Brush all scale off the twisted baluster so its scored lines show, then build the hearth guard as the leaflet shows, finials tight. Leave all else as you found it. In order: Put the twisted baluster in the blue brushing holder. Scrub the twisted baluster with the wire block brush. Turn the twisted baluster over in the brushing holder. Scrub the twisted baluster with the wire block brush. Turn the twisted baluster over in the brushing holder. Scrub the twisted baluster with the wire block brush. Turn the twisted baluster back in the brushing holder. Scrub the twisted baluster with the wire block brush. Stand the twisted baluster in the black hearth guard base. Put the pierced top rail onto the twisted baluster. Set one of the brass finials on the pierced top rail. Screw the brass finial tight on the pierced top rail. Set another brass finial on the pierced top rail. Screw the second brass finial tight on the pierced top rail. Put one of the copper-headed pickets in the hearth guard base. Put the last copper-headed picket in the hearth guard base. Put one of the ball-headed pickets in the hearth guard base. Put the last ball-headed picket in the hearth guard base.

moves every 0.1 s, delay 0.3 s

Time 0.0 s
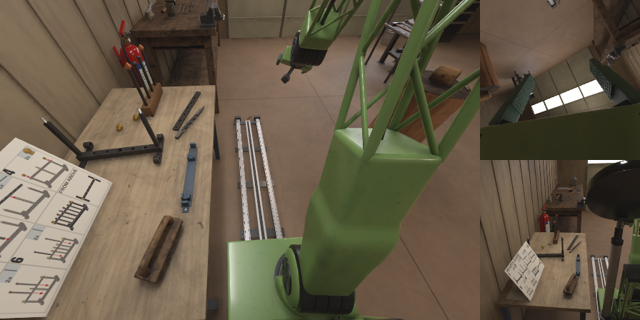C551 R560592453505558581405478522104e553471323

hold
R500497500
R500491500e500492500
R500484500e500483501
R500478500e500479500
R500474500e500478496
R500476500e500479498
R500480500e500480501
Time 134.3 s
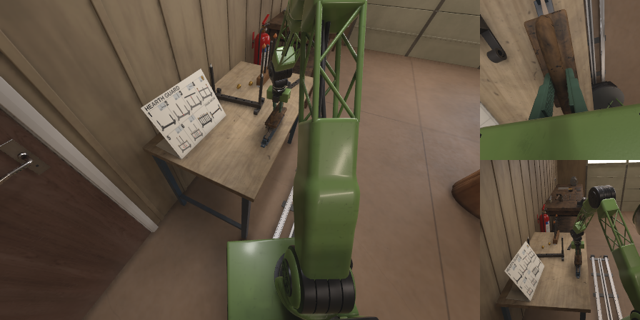C551 R556660461512599507588493454021e550509385

R515504528
R525504547
R523504542
R504504507
R485504470
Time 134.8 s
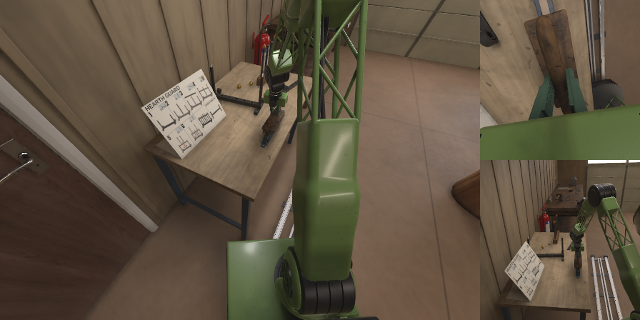C551 R554660457512599507588493454021e547505381

R475504451
R477504456
R496503490
R515503528
R525503547
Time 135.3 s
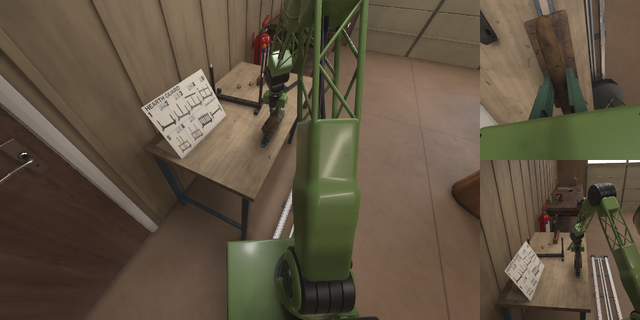C551 R551661451512599508588493454021e547504380

R522503542
R504503507
R485503470
R475503451
R477503456
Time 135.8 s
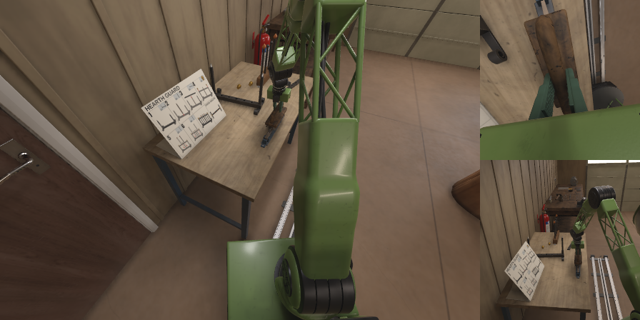C551 R558661464512599507588493454021e551509385

R495503490
R515503528
R525503547
R523503542
R504503507
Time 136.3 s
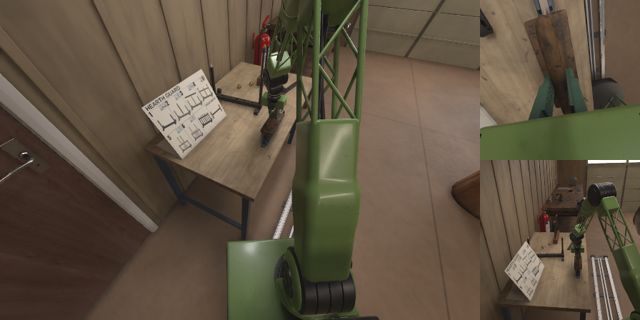C551 R552660452512599508588493454021e546503379

R484503470
R475503451
R478503456
R496503490
R515503528
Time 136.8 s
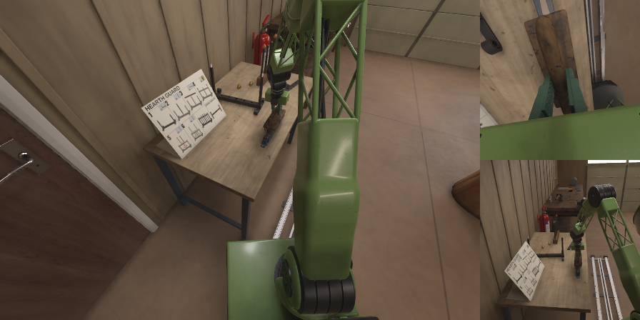C551 R554661456512599508588493454021e549507383

R524503547
R522503542
R504503507
R485503469
R475503451
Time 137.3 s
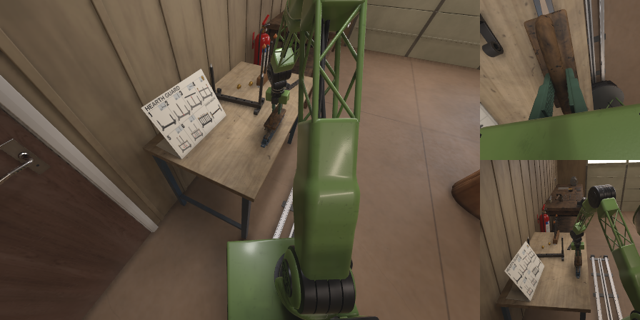C551 R557661462512599507588493454021e549507384

R477503456
R495503490
R515503528
R525503547
R522503542
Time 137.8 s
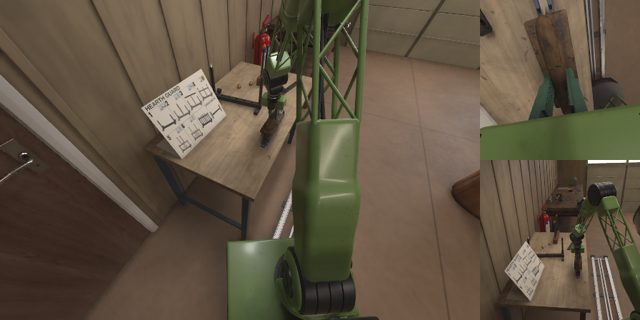C551 R550661449512599508588493454021e546503379

R504503507
R485503470
R475503451
R477503455
R495503490
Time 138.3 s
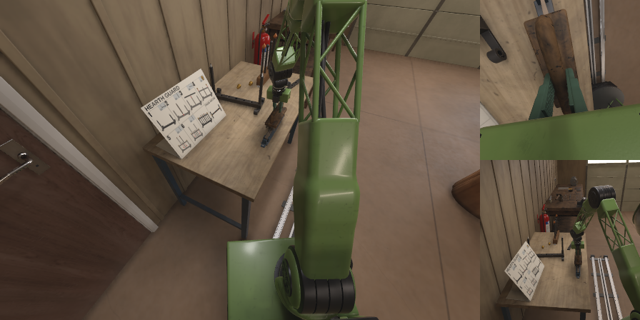C551 R557661461512599507588493454021e550509385

R513503525
R514503526
hold
hold
hold
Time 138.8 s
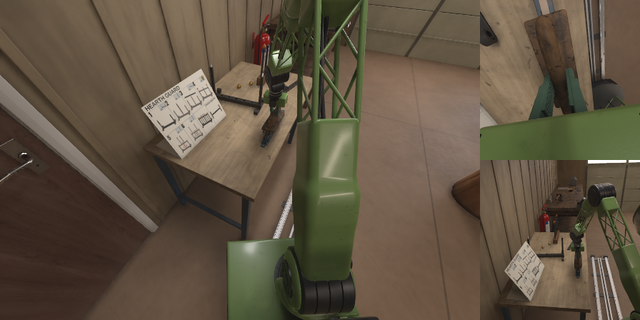C551 R554661455512599507588493454021e547505380

R511504521
R518504535
R504504508
R484504469
R475504451
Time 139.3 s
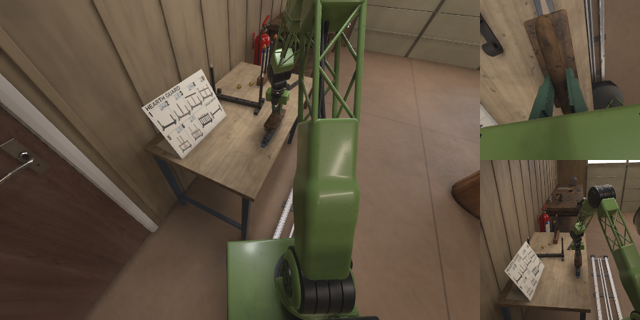C551 R557661462512599507588493454021e549508384

R478504455
R496504490
R515504528
R525504547
R522504542
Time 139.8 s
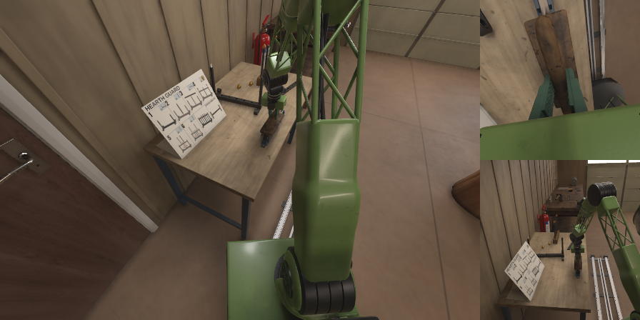C551 R550661449512599508588493454021e546503379

R504504507
R485504469
R475504451
R477504456
R495504490
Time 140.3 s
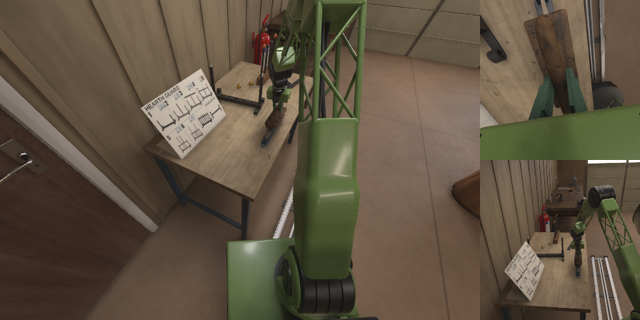C551 R557661461512599507588493454021e550509385

R515504528
R525504547
R523504542
R504504507
R484504469
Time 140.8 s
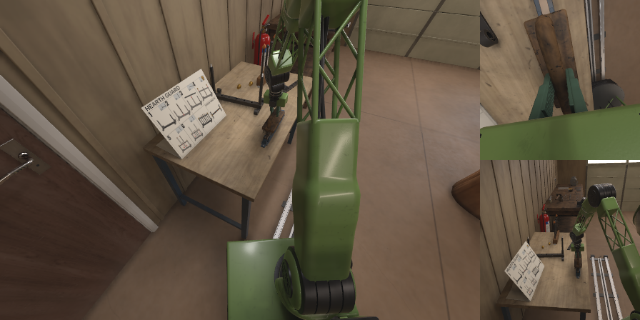C551 R554661457512599507588493454021e548505381

R475504451
R477504456
R496504490
R515504528
R525504547
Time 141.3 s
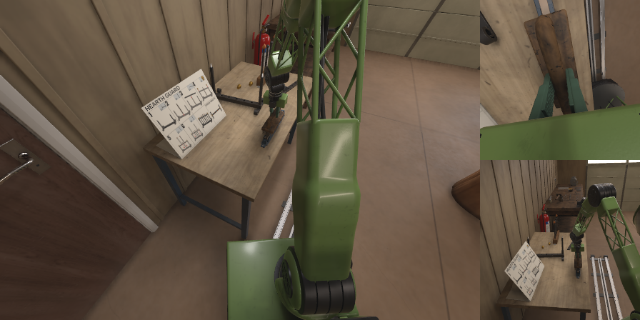C551 R552661453512599508588493454021e547505381

R522504542
R504504507
R485504469
R475504451
R477504456
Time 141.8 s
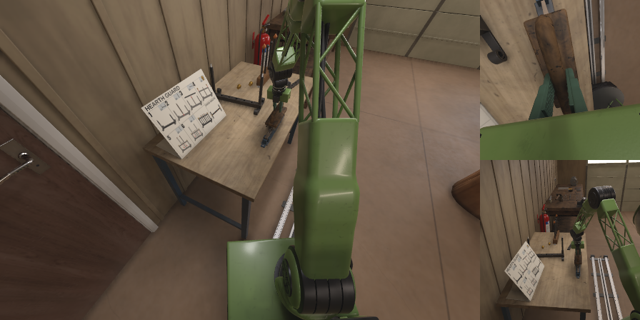C551 R558661464512599507588493454021e551509385

R495504490
R515504528
R525504547
R522504542
R504504507
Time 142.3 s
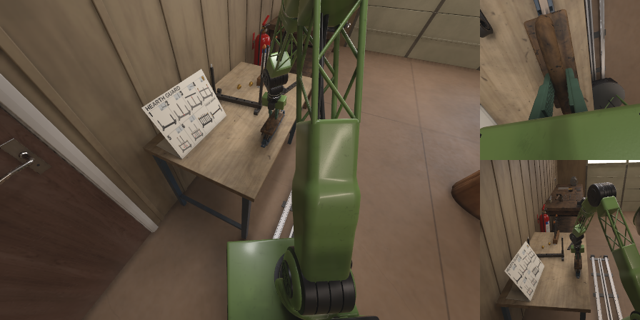C551 R552661452512599508588493454021e546504379

R485503469
R475503451
R477503456
R496503490
R515503528
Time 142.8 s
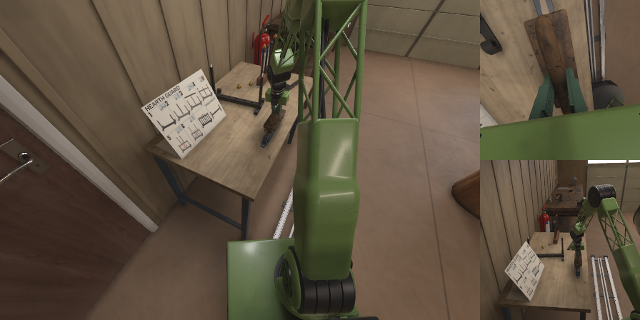C551 R555661459512599508588493454021e549507383

R524503547
R522503542
R504503507
R485503469
R475503451
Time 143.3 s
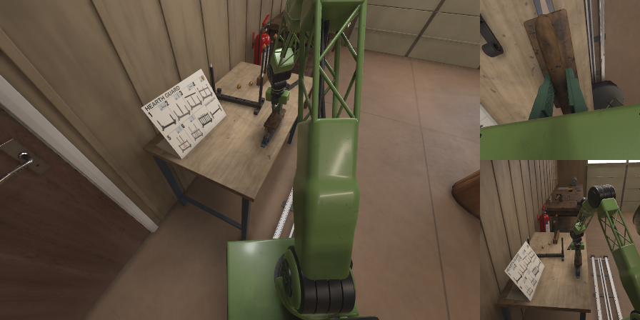C551 R557661462512599507588493454021e549508384

R477503456
R495503490
R515503528
R525503547
R523503542
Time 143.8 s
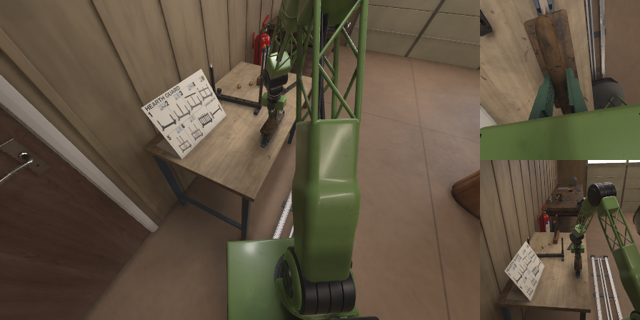C551 R550661449512599508588493454021e546503379

R504503507
R484503469
R475503451
R478503456
R496503490
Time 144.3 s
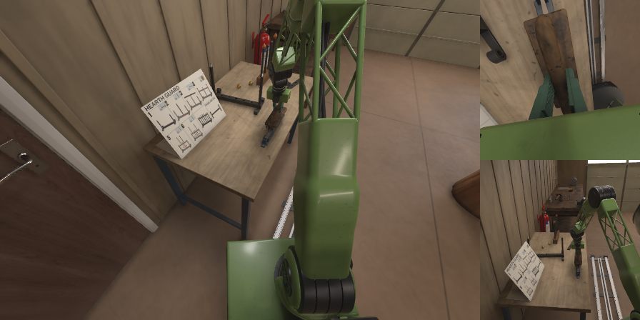C551 R556661461512599507588493454021e550509385

R515503528
R524503547
R522503542
R504503507
R485503469
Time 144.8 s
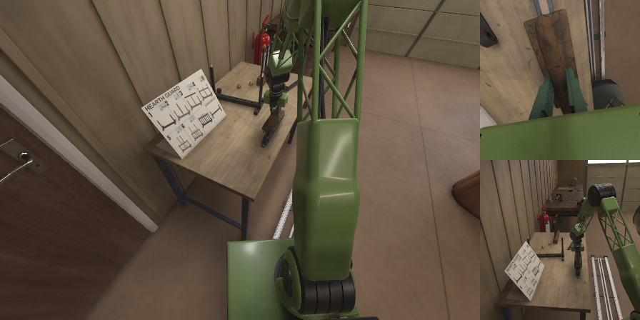C551 R553661455512599508588493454021e548505381

R475503451
R477503456
R495503490
R515503528
R525503547
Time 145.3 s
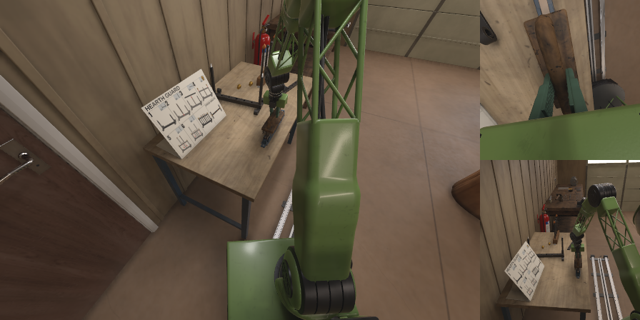C551 R551661451512599508588493454021e547505381

R522503542
R504503507
R485503469
R475503451
R477503456
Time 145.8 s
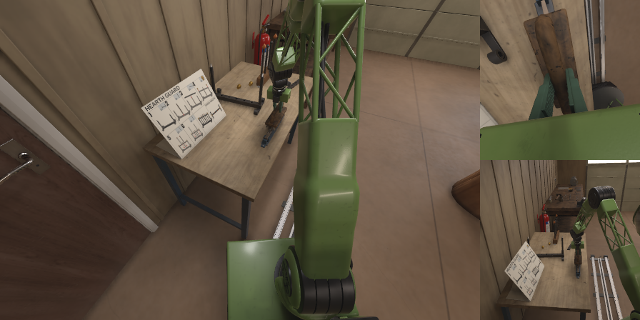C551 R558661464512599507588493454021e551509386

R495503490
R513503524
R514503526
hold
hold
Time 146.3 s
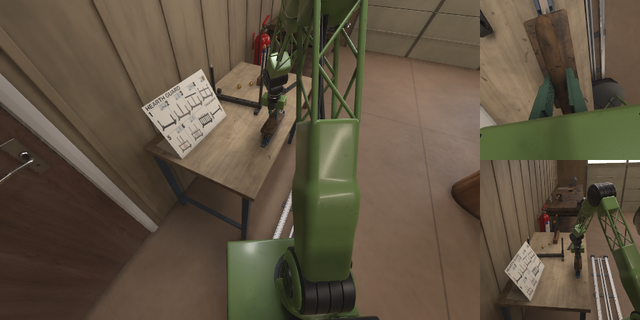C551 R552661452512599508588493454021e546504379

hold
R500488488500501500500
R500474474500502500500
R498468459500504500500
R493476450500505500500
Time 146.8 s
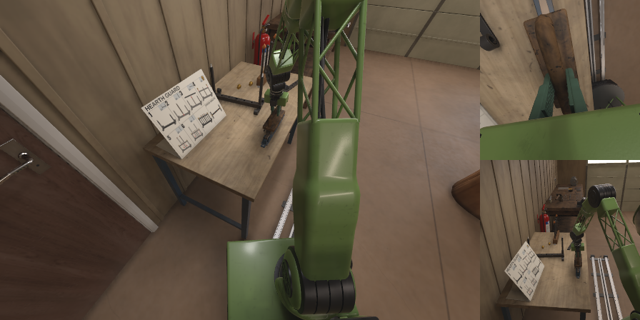C551 R554661456512599507588493454021e548506382

R484485449500505500500
R474492453499506500500
R462501458499506500500
R454506461499506501500
R451508462499506501500
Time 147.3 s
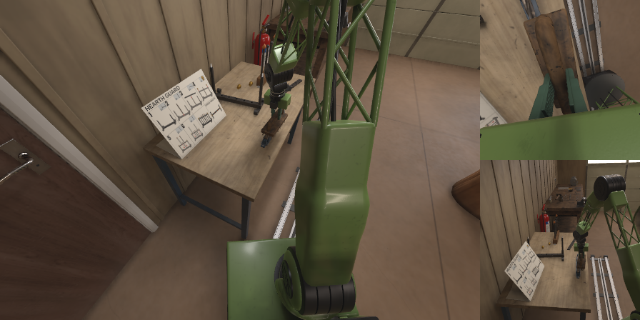C551 R549649432513599507584493446021e546492364

R451509462500505500500
R451508462500505500500
R453511464499506500500
R466524474499506500500
R480536485500505500500
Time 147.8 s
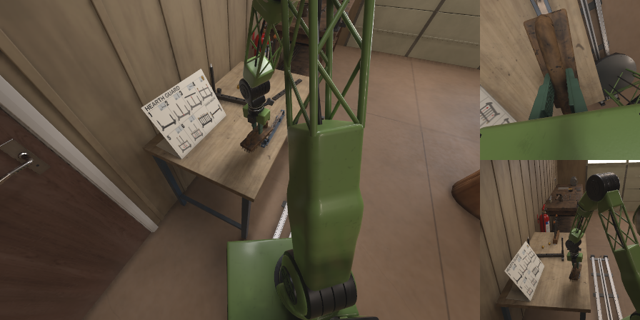C551 R524653410513599505578493437021e531488356

R491538493
R497531497
R500518499
R500507500
hold
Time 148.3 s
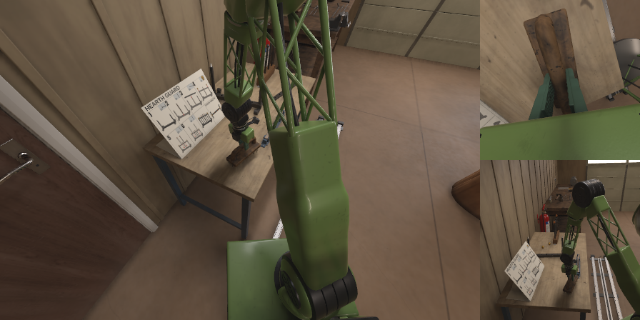C551 R511667401514599504572493431021e515495362

R500501500
hold
hold
R500499500
hold
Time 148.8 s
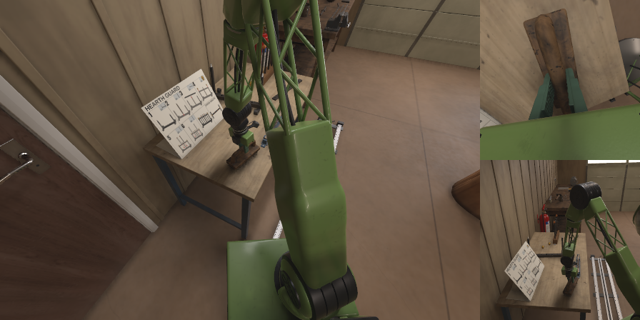C551 R511672400513599504572493431021e514499367

hold
hold
R500500500500500500519
hold
hold
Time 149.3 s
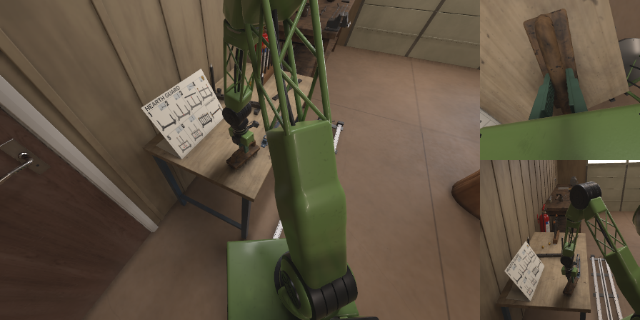C551 R511672400514599504572493431021e514499367

hold
hold
hold
hold
hold
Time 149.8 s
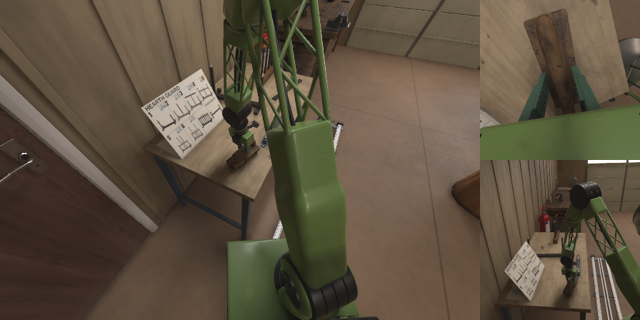C551 R511672400514599504572493431040e514499367

R498482499
R497463499499500500490
R501456502495500497500
R507463510490498493500
R518485525488497491500
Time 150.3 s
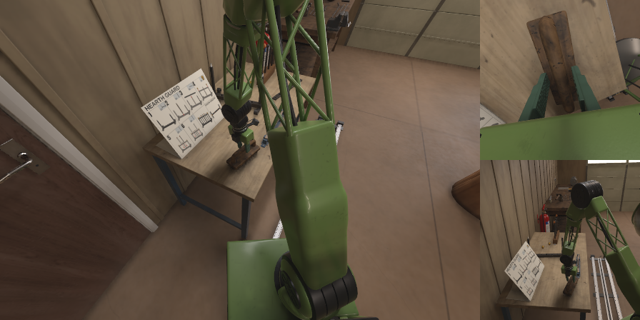C551 R510666400514599504572493431040e514497364

R528506540487497491500
R533519549486498491500
R534519548487498491500
R533519548487497491500
R533519549487497491500
